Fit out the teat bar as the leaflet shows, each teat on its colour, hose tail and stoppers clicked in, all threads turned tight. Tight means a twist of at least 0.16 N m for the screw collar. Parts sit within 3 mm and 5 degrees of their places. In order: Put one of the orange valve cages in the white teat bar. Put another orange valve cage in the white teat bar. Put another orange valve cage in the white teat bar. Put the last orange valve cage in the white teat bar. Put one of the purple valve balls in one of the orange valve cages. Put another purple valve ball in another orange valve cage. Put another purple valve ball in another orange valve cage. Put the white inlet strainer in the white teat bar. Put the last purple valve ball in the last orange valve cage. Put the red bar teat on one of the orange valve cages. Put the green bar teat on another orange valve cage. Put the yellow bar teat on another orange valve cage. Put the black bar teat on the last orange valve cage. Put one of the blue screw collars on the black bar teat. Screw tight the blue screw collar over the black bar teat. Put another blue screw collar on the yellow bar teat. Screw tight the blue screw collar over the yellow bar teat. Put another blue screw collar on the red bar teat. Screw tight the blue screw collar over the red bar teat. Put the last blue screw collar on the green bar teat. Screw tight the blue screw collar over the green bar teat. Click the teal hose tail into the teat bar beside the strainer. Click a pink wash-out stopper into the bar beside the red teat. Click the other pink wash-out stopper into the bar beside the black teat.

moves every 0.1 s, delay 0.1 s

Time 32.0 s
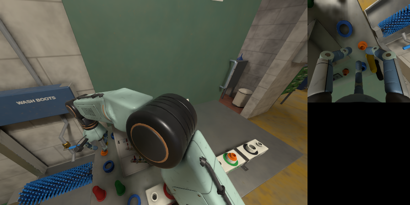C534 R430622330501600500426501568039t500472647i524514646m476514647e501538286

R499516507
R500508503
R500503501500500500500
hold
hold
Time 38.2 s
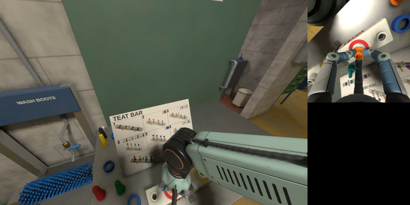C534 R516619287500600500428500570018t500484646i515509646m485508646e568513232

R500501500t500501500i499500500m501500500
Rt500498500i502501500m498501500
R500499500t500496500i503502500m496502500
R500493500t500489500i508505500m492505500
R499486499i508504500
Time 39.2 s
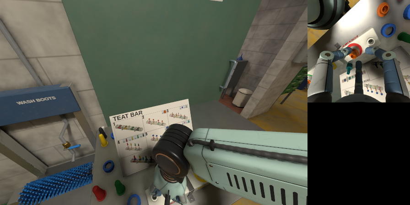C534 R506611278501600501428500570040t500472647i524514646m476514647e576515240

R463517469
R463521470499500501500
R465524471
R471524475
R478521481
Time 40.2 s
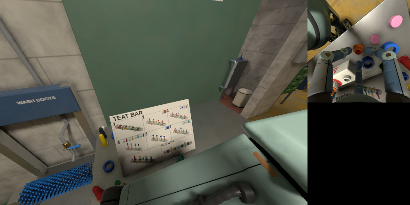C534 R484628259500600500428500570040t500472647i524514646m476514647e553512259

R501506502t500505500i496498500m505497500
R502512503
R502515502t500505500i496498500m505497500
R501514501t500505500i496498500m505497500
R500511500t500505500i496498500m505497500
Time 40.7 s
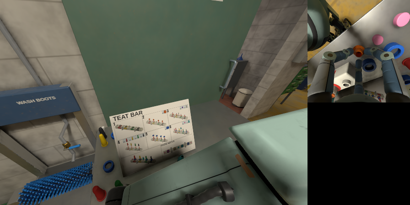C534 R484633260500600500428500570028t500478647i519511646m481511647e549513260

R500507500t500505500i496498500m505497500
R500503500t500505500i496497500m505497500
Rt500503500i496497500m505497499
Rt500503498i497498498m504498497
Rt500506497i493496496m508495495
R500499500t500509495i489494493m512493493
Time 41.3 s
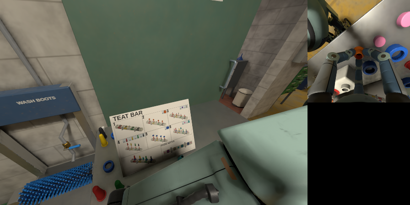C534 R484635260500600500428500570019t500483647i516509646m486508647e547513260

R500490500i489494494
R501479501t500508496i490494495
R506467504
R512460508
R523460513
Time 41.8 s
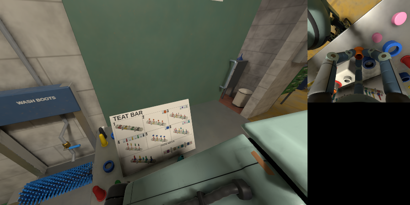C534 R486624261500600500428500570018t500484646i515509646m486508646e561513257

R532466519
R539472523
R542479524
R545484526
R545488527
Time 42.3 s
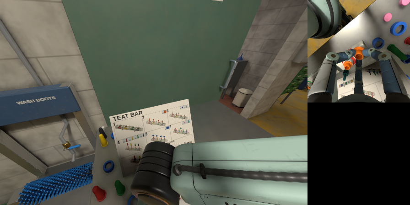C534 R507608274499600499428500569018t500484646i515509646m486508646e582517238

R545492527
R547495528
R547498527
R546501528
R547504529
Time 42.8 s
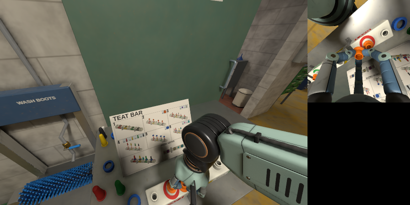C534 R529605287499600500428499570017t500484646i515509646m486508646e560517211

R545508527
R540512523
R533515519
R520514512
R511513506
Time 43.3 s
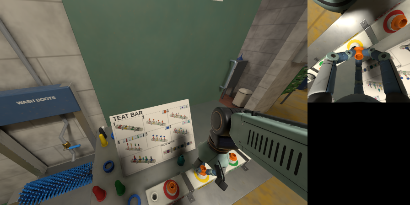C534 R549611299499600500428499570017t500484646i515509646m486508646e539514221

hold
R501502500
hold
hold
R501505501
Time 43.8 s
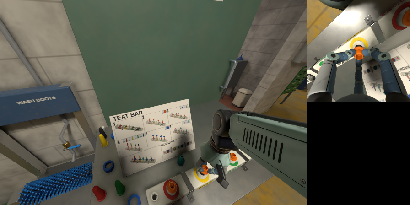C534 R551613300500600500428500570017t500484646i515509646m486508646e538514222

R501509501
R500511501
R500511500
R500509500
R500507500
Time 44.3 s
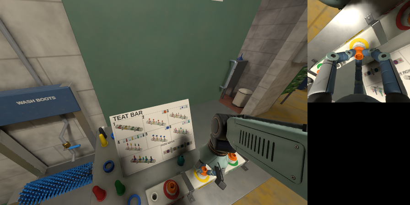C534 R551618301500600500428500570017t500484646i515509646m486508646e539513225

hold
R500501500
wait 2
Rt500504499i495497498m506497498
R500501500t500501500i499500500m501500500
Rt500498500i502501500m498501500
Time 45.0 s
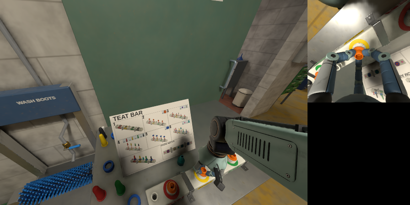C534 R551619301500600500428500570018t500483646i516509646m486508647e539513226

Rt500496500i503502500m497502500
Rt500490500i508505500m491505500
Rt500491500i508504500m491505500
Ri505502500m494504500
hold
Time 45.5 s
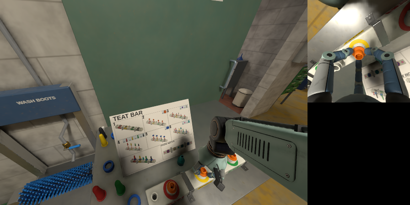C534 R551620301500600500428500570037t500473647i523514646m477513647e539513226

hold
hold
R500496500
R499489501
R495480504500502500500
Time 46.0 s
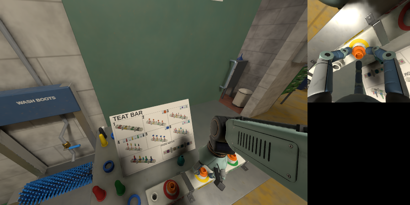C534 R551617301500600500428500570040t500472646i524514646m476514647e539513225

R489472510500504500500
R481467518500506500500
R472466525499508500500
R466468529499510500500
R464470531500511501500
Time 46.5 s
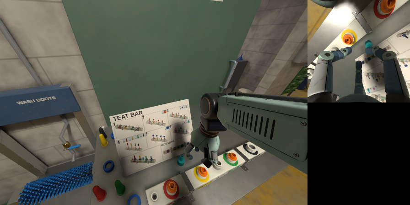C534 R539600311501600500438501578040t500472646i524514646m476514647e546512228

R464470531501511501500
R465470530500511501500
R465469529500511501500
R464467530500511500500
R465467529500511500500
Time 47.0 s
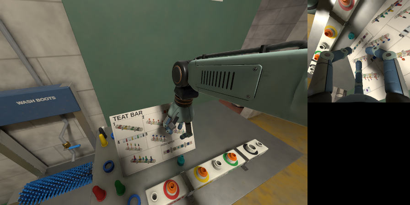C534 R520583327501600499455501589040t500472646i524514646m476514647e548511246

R465468530501511501500
R465471531501511501500
R464474533500511501500
R462478536500512501500
R462484537500512501500
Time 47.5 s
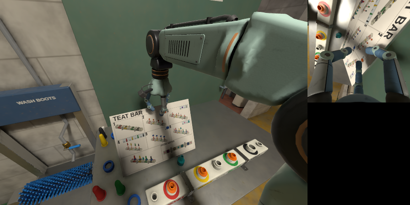C534 R500568344500600499475501597040t500472646i524514646m476514647e539515268

R461491538501512500500
R460499539501512500500
R460509537500512501500
R462520533500512501500
R463532527501512500500
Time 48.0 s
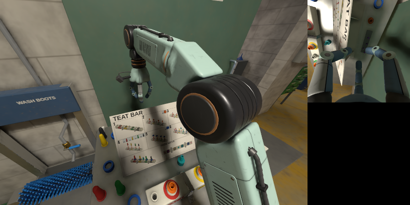C534 R478569363500600499498501600040t500472646i524514646m476514647e522531293

R467541519501511500500
R472546511501510501500
R476550505500509501500
R481552500500508501500
R483554498501507501500
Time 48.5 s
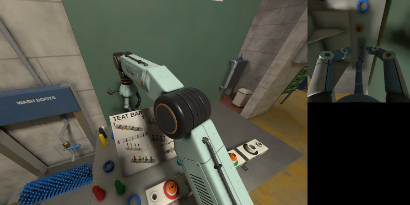C534 R462597368500600499518501598040t500472646i524514646m476514647e514539299

R487555497501505500500
R490554496500504500500
R492552496500503501500
R495543498500502501500
R498532499
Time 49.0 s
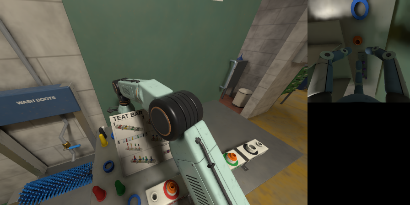C534 R458622367500600499524500597040t500472646i524514646m476514647e511542300

R499522499
R500512499
hold
hold
hold
R497506498t500505500i496498500m505497499
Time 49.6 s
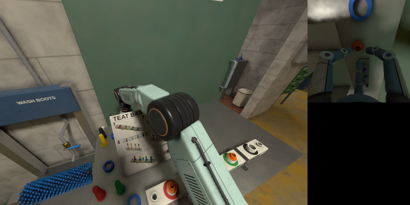C534 R458628366500600499524501597040t500472646i524514646m476514647e510543301

R495512496
R496514497t500505500m505497500
R498513498t500505500i496498500m504498500
R499510500t500505500i496498500m504498500
R500507500t500505500i496498500m504497500
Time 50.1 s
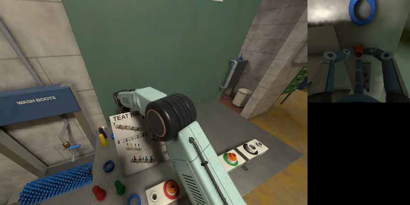C534 R456635365500600499524501597025t500480646i519511646m482510646e509545302

Rt500505500i496498500m504497500
Rt500505500i496498500m504497500
Rt500501499i498499499m502499499
Rt500504498i494496497m506496497
R500499500t500507496i490494495m510494494
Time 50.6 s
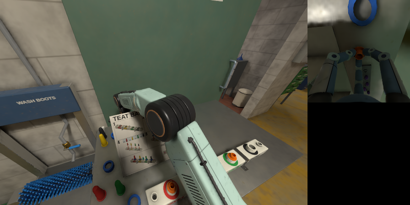C534 R456635365500600500524501597020t500483647i516510647m485509647e509545302

R500490500t500508496i490494495m511494494
R501479501t500508496
R510469506i490495495m509494495
R521464513
R533470520
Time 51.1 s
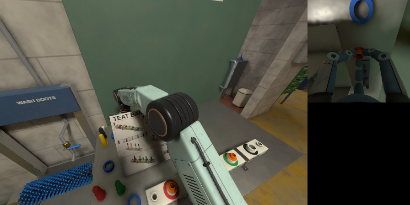C534 R461624368500600500524500597018t500484646i516509646m486508646e512541301

R541477524
R545485526
R547487526
R549490526
R550491525
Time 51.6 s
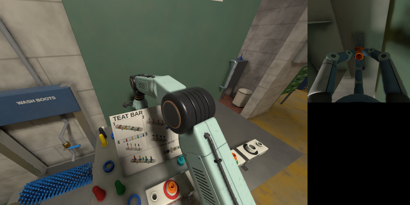C534 R485615382499600499524501597018t500484646i516509646m486508646e522540304

R551493524
R550494522
R551493521
R552494519
R552495515
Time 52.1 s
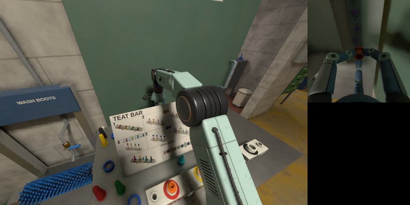C534 R510611393499600499524501597018t500484646i516509646m486508646e533542310

R553495513
R555495510
R556495506
R554496501
R555496497
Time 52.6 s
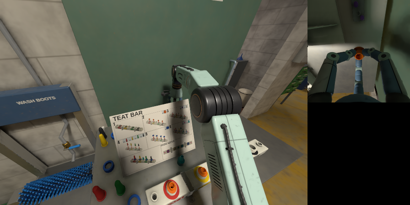C534 R539609399499600500524501597018t500484646i516509646m486508646e545542312

R555497492
R553498487
R553498482500500499500
R549498478
R549499472
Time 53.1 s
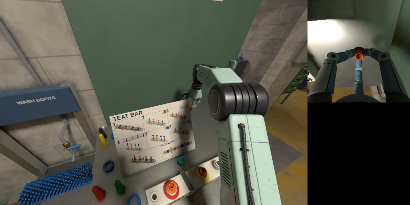C534 R569607392499600500524500597018t500484646i516509646m486508646e555536306

R546499469
R544499466
R541499464
R539499462
R538499461
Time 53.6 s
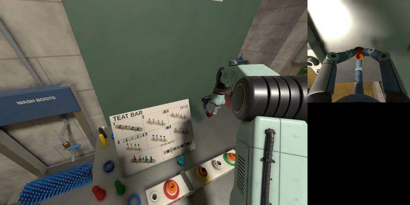C534 R593607374500600500524500597018t500484646i516509646m486508646e560527294

R537499459
R535498458
R534499457
R534501455
R533503456
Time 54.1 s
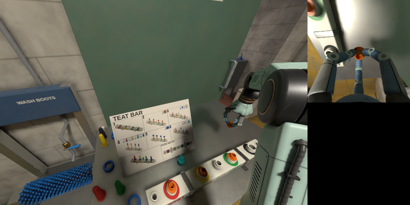C534 R613606352500600501524499597018t500484646i516509646m486508646e562521283

R532505457
R527509462
R519512471
R512514482
R506512492
